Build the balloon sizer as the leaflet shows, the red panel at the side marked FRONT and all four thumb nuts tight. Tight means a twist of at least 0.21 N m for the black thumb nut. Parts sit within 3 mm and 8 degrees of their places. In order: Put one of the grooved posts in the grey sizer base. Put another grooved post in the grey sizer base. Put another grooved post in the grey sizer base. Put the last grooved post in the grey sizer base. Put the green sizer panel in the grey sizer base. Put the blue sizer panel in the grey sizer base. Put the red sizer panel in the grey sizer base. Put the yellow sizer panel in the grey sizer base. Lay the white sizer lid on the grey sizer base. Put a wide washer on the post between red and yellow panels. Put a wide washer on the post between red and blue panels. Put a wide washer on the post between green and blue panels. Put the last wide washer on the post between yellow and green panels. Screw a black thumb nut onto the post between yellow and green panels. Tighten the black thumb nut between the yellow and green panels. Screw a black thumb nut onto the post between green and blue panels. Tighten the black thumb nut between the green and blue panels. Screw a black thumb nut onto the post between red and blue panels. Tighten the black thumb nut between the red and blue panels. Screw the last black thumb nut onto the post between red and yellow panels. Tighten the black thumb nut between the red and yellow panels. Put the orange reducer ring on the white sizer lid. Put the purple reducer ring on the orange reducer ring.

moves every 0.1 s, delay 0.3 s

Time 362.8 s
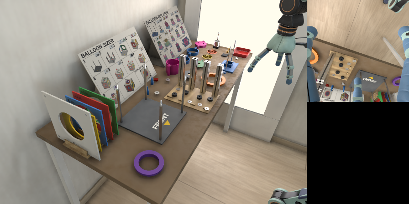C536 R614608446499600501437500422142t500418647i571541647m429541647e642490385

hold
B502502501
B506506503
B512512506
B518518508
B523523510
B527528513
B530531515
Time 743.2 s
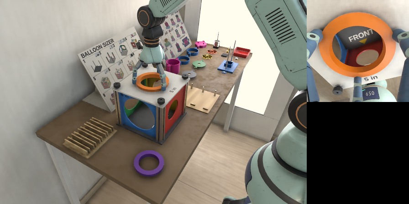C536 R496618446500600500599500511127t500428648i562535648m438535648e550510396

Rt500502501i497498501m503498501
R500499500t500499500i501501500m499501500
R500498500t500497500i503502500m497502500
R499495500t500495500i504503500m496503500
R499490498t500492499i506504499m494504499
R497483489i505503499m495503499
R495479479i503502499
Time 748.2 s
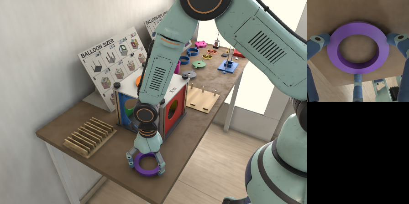C536 R493666381499600500598501520104t500440647i553531647m449530646e526523376

Rm514493499
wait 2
R500494501
R499486501
R496475503
R493464506
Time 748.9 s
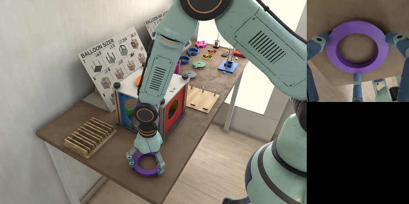C536 R493666381500600500598500520102t500439647i552529647m451527647e526522376

R490455509
R487452511
R486452512
R485452514
R486453516
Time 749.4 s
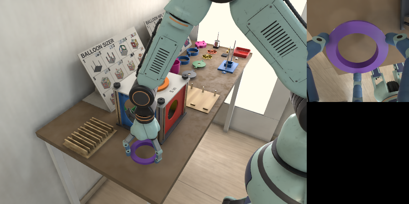C536 R489647385499600500598501520102t500439647i552529647m451527647e537511374

R487454519
R491458525
R495463532
R501471540
R506480545
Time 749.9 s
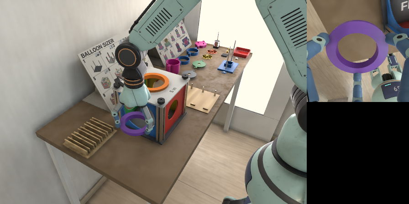C536 R482621394499600500598501520102t500439647i552529647m451527647e548503374

R510487548
R513493549
R516497549
R518499549
R518501547
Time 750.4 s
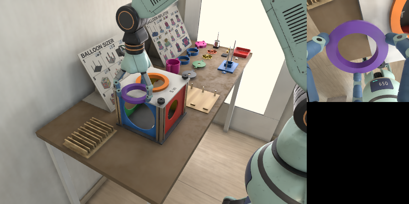C536 R484608415499600500598501520101t500439647i552529647m451527647e551502380

R517502542
R513501531
R508501519
R503500509
hold
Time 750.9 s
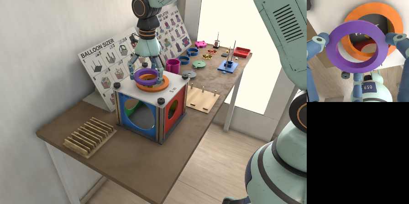C536 R494608441499600500598501521101t500439647i552529647m451527647e553506391

hold
hold
R501501499
R501503499
R501504499
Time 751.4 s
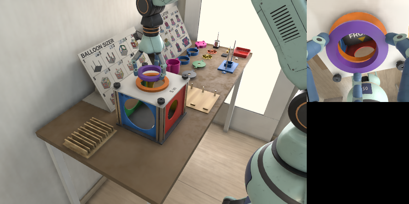C536 R496608446500600500598500521101t500439647i552529647m451527647e553507393

R502505500
R502505500
R502505499
R501505499
R501505499
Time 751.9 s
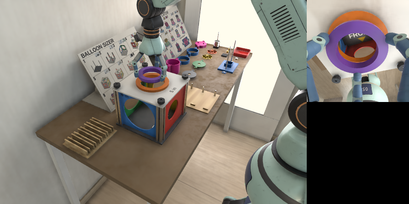C536 R497610446500600500598500520101t500439647i552529647m451527647e553507393

R501505499
R501505500
R500505500
R500505500
R500505500
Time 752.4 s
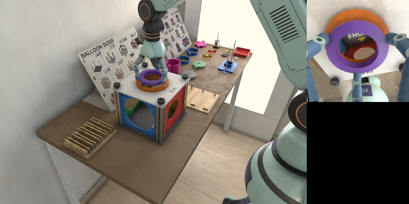C536 R497613445500600500598500520101t500439647i552529647m451527647e552508394

R500505500
R500504500i486492500
hold
hold
Rt500504500i493496500m507497500
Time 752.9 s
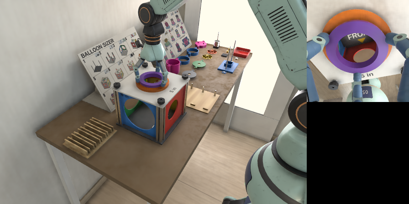C536 R497616445500600500598500520101t500439647i552529647m451527647e551508394

R500500500t500501500i499500500m499500500
R500499500t500498500i502501500m498501500
R500498500t500496500i503502500m497502500
R500494500t500490500i509505500m490507500
R500489500t500480499i518511500m480513500
R500481500i515510500
R500473501t500491499
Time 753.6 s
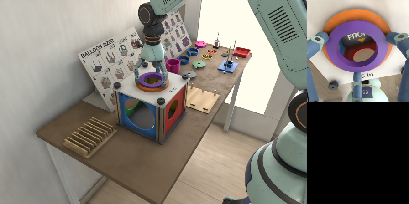C536 R497615445500600500598500520112t500433647i556531647m446530647e552508394

R499467501
R499464500t500501501
R500465500
R500470500
R500478500
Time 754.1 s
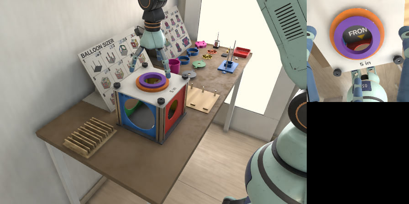C536 R497601445499600500598501520142t500417646i571541647m429541647e555505391

R500487501
R500494501
hold
hold
hold
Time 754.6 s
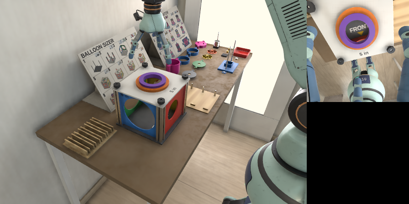C536 R497589446499600500598500521142t500418647i571541647m429541647e558502388

hold
hold
hold
hold
hold
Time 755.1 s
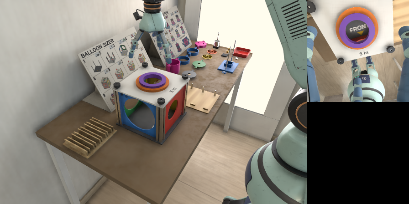C536 R497588446500600500598500521142t500418647i571541647m429541647e558502388

hold
hold
hold
hold
hold
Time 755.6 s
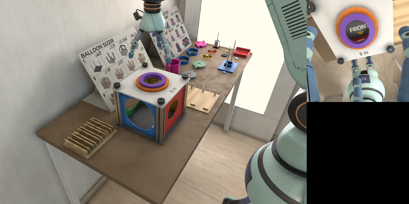C536 R497589446500600500598500521142t500418647i571541647m429541647e558502388

done
